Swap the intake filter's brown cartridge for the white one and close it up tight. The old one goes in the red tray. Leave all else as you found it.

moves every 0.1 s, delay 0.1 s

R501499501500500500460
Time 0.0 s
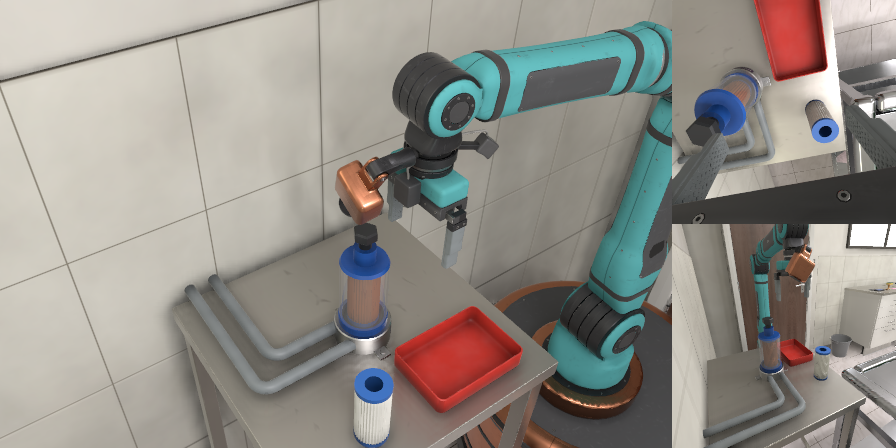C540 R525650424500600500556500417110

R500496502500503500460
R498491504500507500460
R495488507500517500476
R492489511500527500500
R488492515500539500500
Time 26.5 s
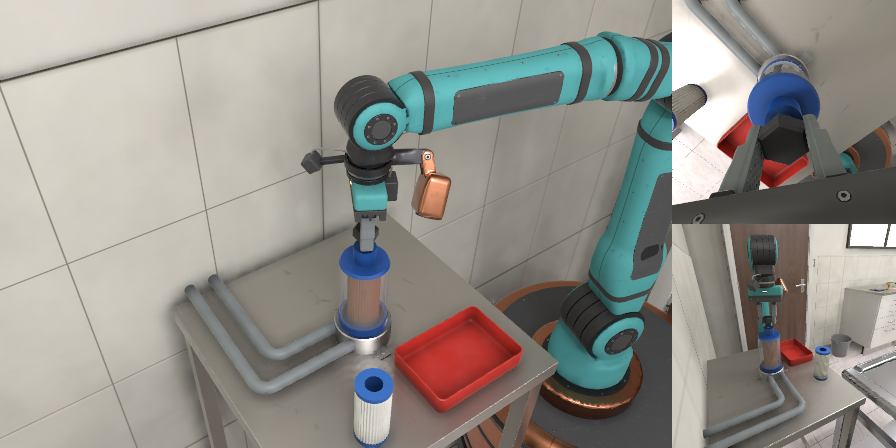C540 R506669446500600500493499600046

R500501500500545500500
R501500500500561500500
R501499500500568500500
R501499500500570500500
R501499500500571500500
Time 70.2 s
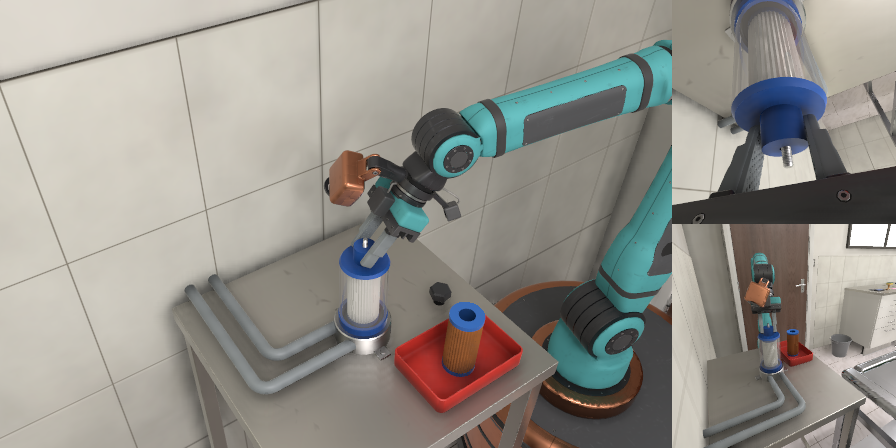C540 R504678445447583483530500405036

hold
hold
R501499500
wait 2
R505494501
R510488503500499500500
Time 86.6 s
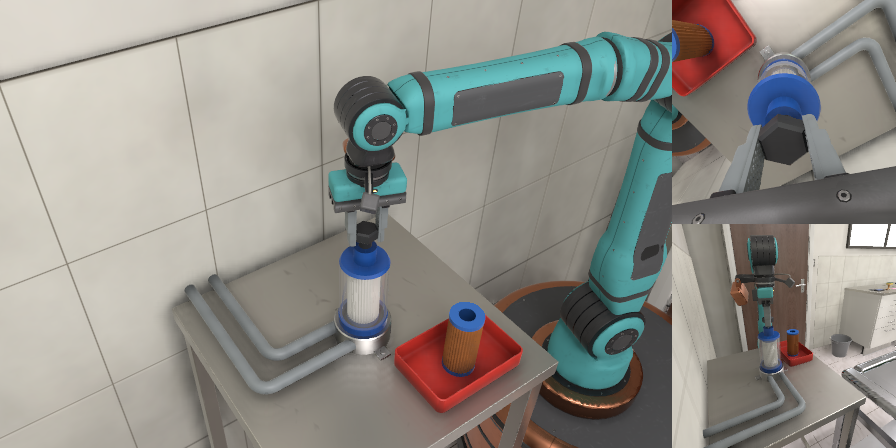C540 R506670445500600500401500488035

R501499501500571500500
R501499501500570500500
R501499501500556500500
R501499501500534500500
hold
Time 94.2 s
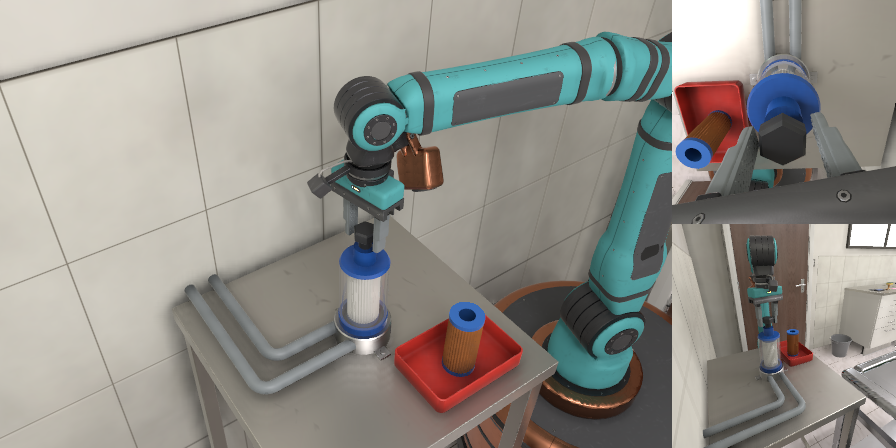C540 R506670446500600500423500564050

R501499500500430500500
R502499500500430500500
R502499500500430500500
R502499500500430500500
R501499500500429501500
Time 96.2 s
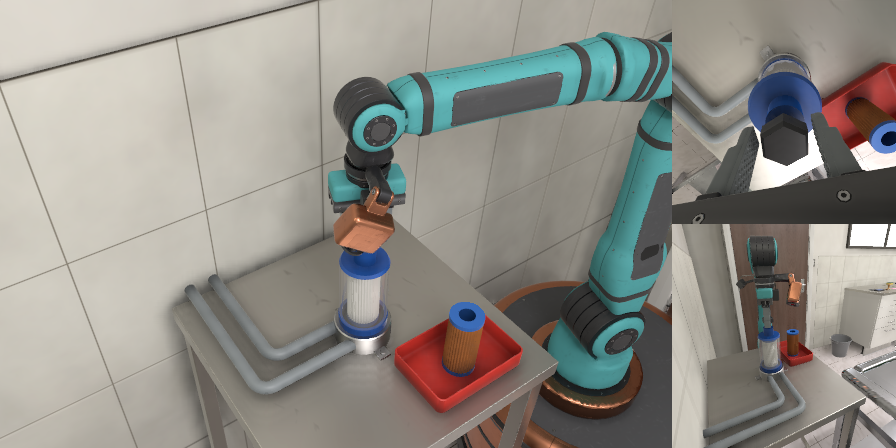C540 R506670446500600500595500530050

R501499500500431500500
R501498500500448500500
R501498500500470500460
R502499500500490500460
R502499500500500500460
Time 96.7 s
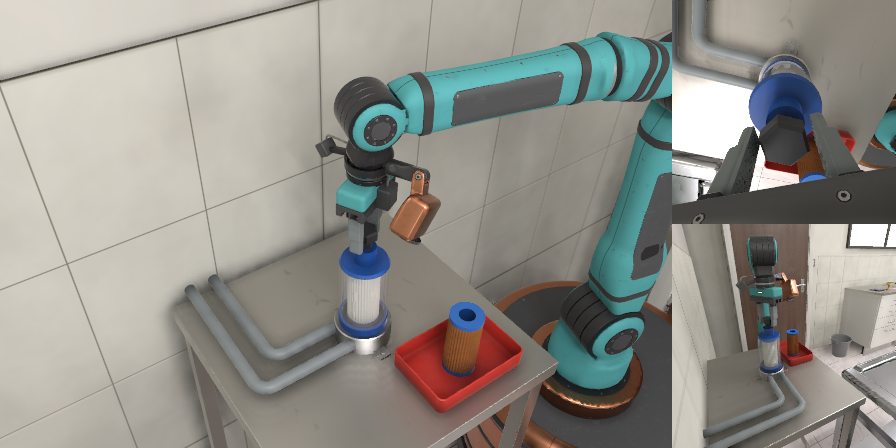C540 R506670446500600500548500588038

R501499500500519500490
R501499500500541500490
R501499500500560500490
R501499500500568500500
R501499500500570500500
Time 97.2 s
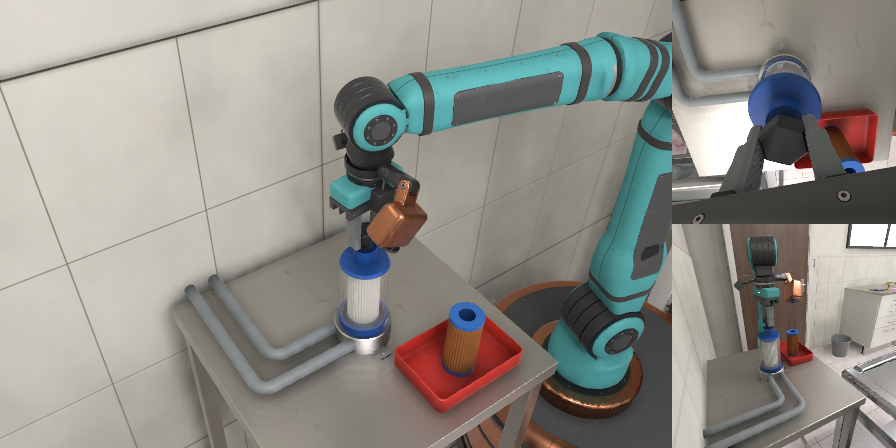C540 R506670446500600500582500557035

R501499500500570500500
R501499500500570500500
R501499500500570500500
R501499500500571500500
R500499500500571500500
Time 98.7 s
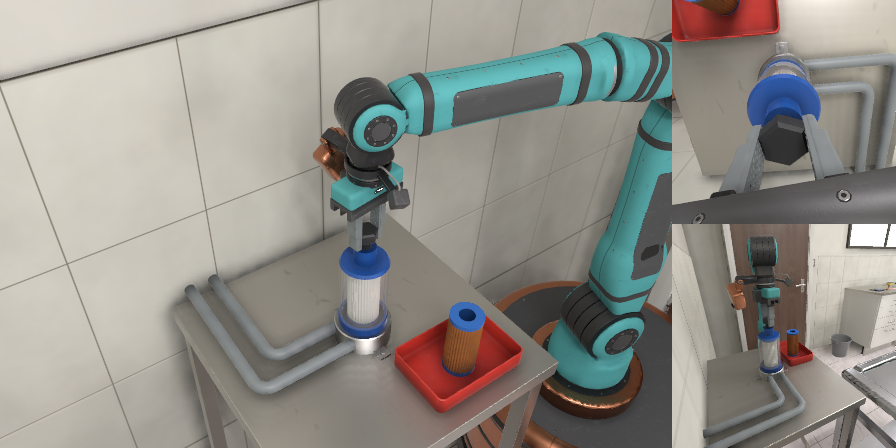C540 R506670445500600500419500441035

R500499501500571500500
R500499501500571500500
R500499501500571500500
R501499501500570500500
R501499501500570500500
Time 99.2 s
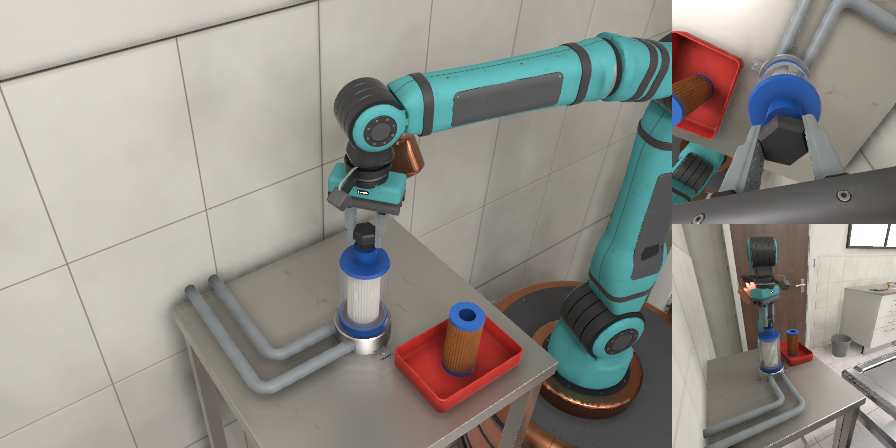C540 R506670445500600500408500540035

R501499501500556500500
R501499501500534500500
hold
hold
hold
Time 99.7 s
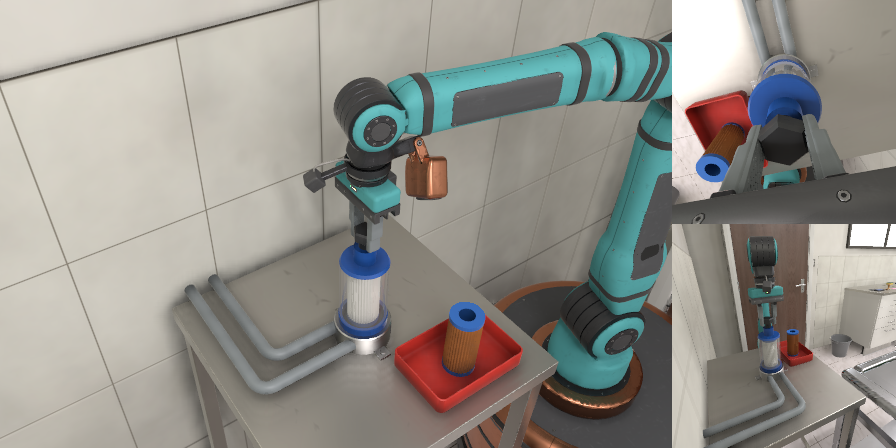C540 R506670445500600500447500585035

hold
R501499501500499500515
R501498501500495500500
R501499501500476500500
R501499500500455500500
R501500500500438500500
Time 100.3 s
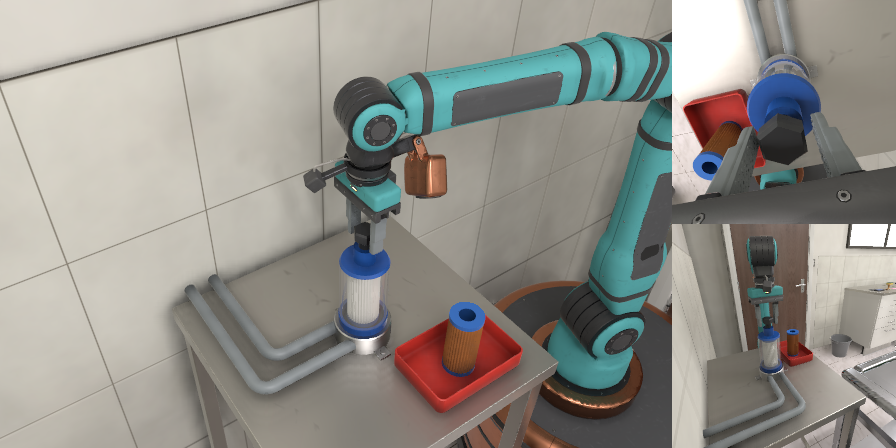C540 R506670446500600500441500581050

R501499500500432500500
R501499500500430500500
R502499500500429500500
R502499500500429501500
R501499500500429501500
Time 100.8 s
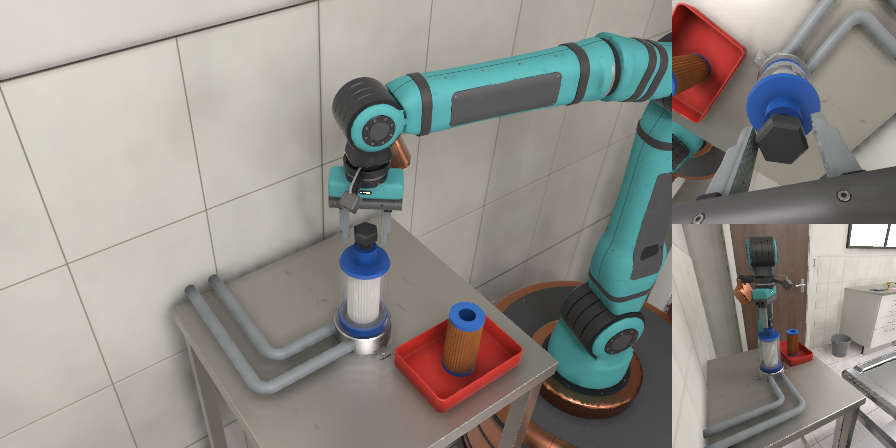C540 R506670446501600500400501498050

R501498500500429501500
R501499500500429500500
R501499500500429500500
R501499500500429500500
R501498500500429500500
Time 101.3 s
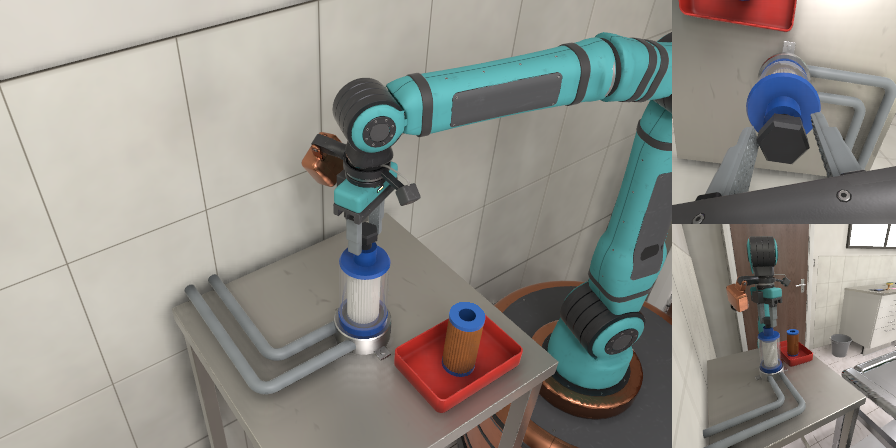C540 R506670446501600500452500412050

R501498500499429500500
R501499501499429500500
R501499501499429500500
R502499501500429501500
R502499500500429501500
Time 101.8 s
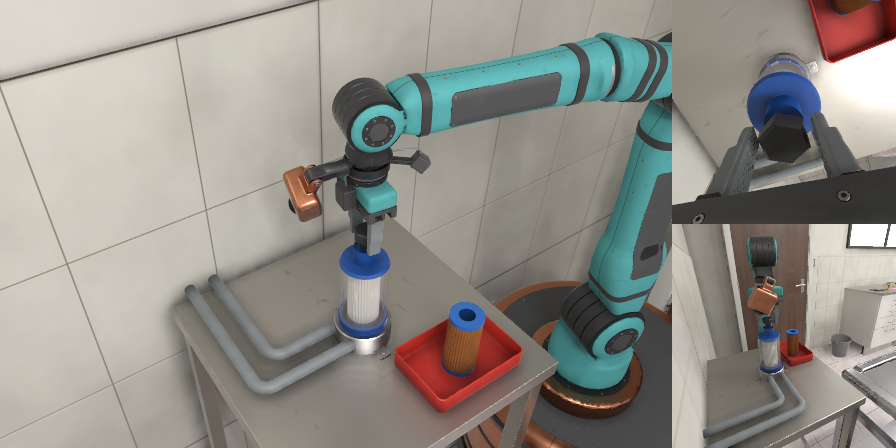C540 R506670446501600500552500415050

R501499500500429500500
R501499500500433500500
R501499500500452500500
R501498500500475500460
R501498500500492500460
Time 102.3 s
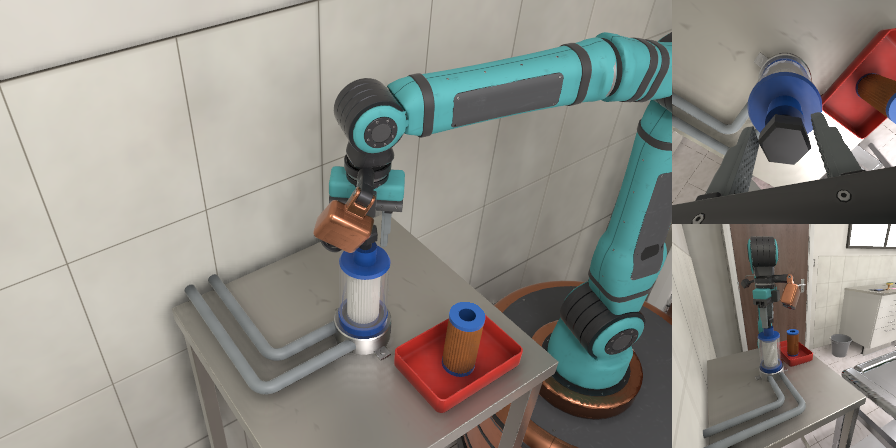C540 R506670446500600500600501496050

R501499500500503499460
R501499500500524500500
R501499500500547500500
R501499500499563500500
R501499500499568500500
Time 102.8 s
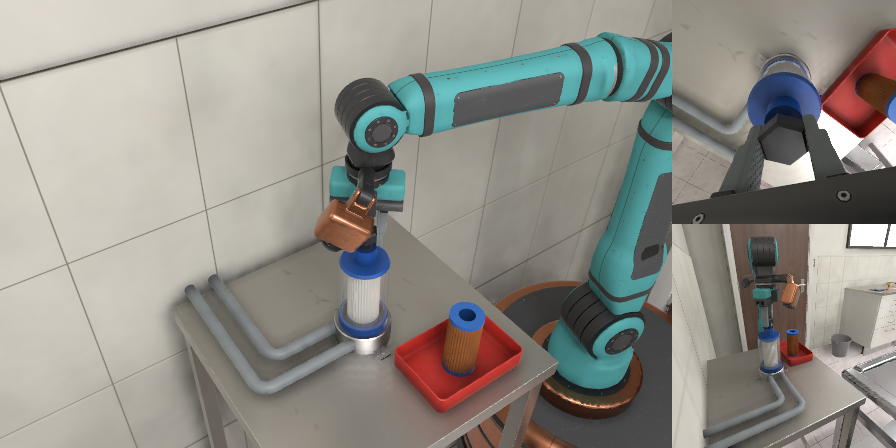C540 R506670446500600501598500481035

R501499500499568500500
R501499500500569500500
R501499500500569500500
R500499500500569500500
R500499500500569500500
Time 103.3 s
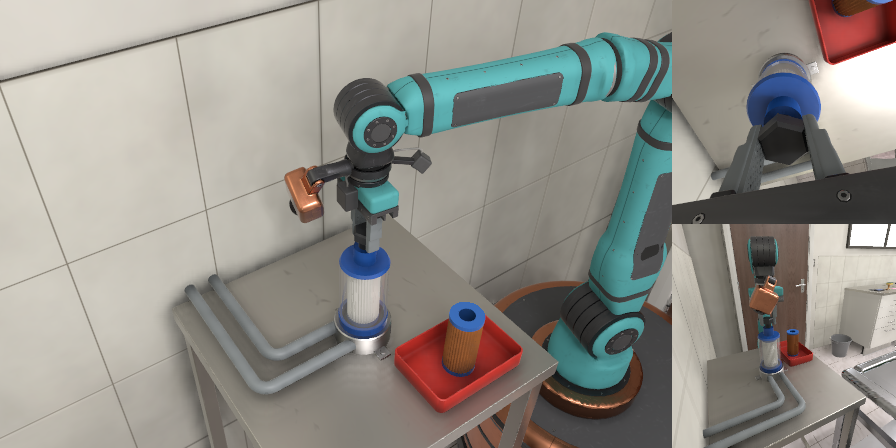C540 R506670446500600501536500407035

R500499500500569500500
R500499500500569501500
R500499500500569501500
R500499500500569500500
R500499501500569500500
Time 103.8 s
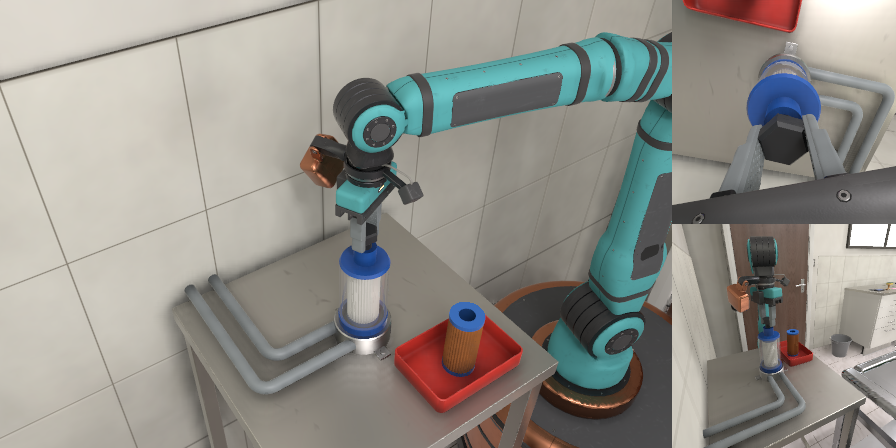C540 R506670446501600500440500420035

R500499501500569500500
R500499501500569500500
R501499501500565500500
R501499501501555500500
R501499501501544500500
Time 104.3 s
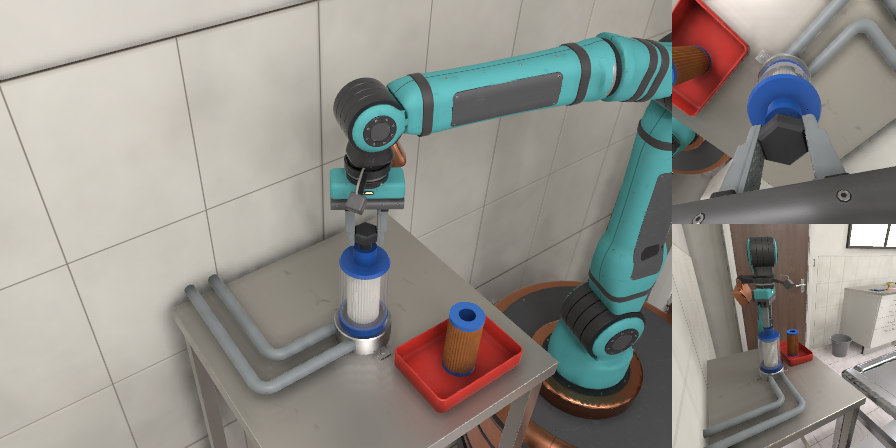C540 R506670446500600499400500509035

R501499501501538500500
R501499501501536500500
R501499501500536500500
R501499501500532500500
R501499501500522500500
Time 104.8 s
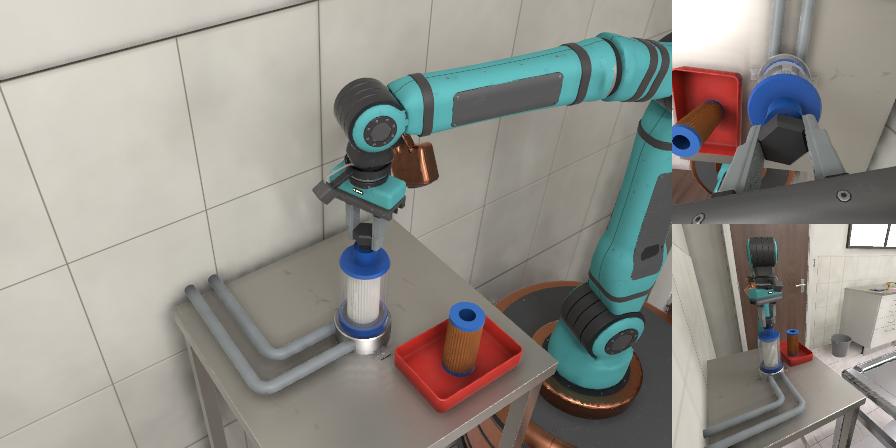C540 R506670446500600500422500563035

hold
hold
hold
hold
R501499501500503500523
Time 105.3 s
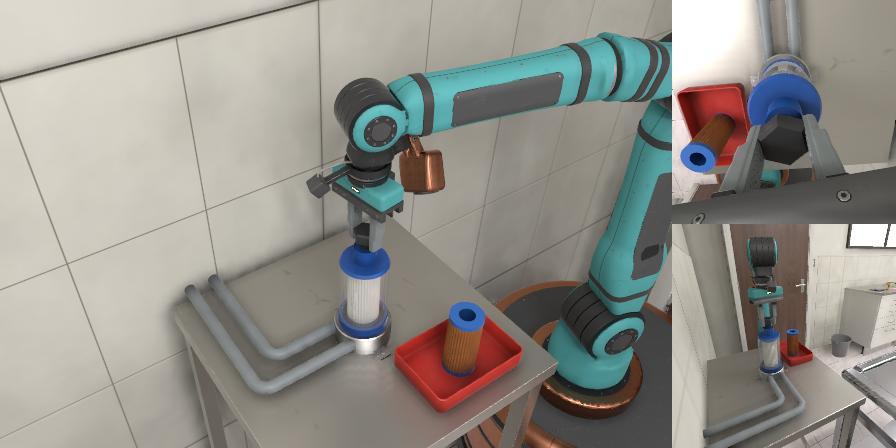C540 R506670446500600500433500575035

hold
hold
hold
R501496499
R501491499
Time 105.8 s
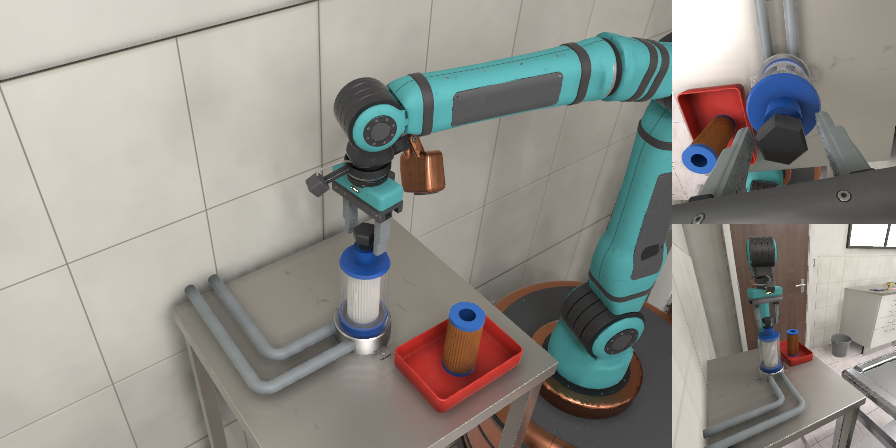C540 R506670446500600500435500576058

R501481500
R501466500
R501454500
R501446500
R501449500
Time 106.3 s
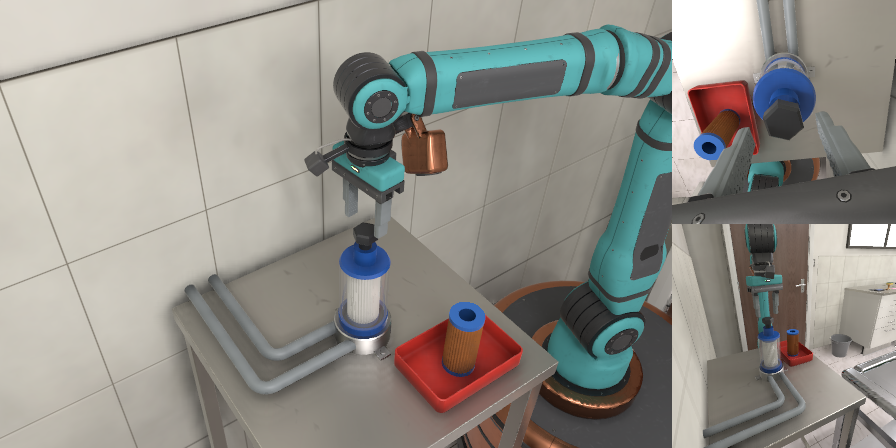C540 R506659446500600500435500576058

R501460501
R501473501
hold
hold
R502498500
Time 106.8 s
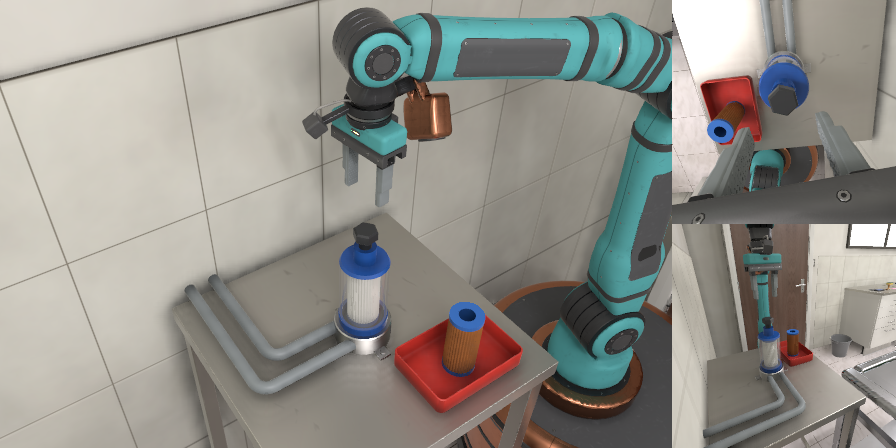C540 R506645446500600500435500576058

hold
hold
hold
R501499500
hold
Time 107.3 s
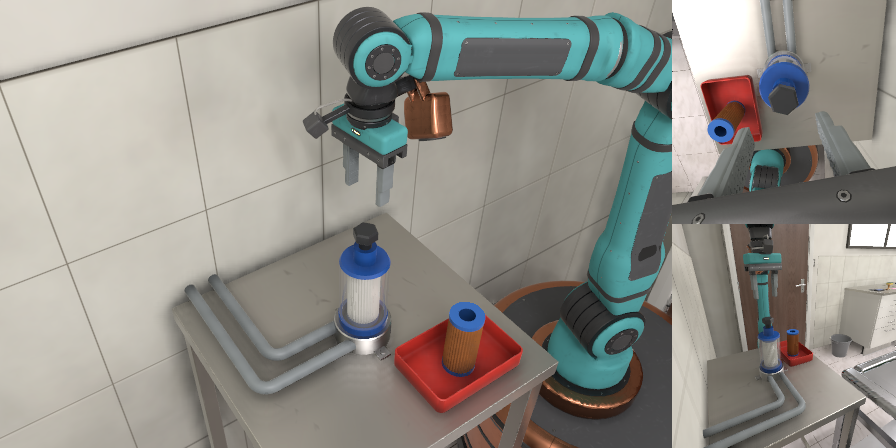C540 R506645446500600500435500576058

hold
hold
hold
hold
hold
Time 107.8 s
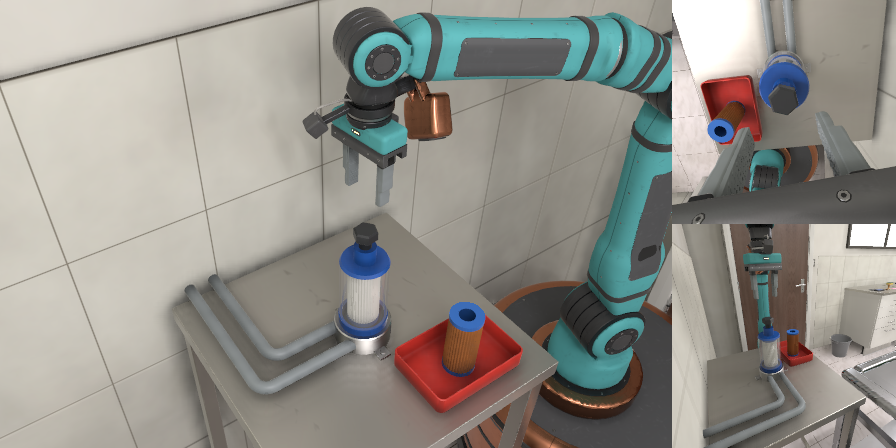C540 R506645446500600500435500576058

done
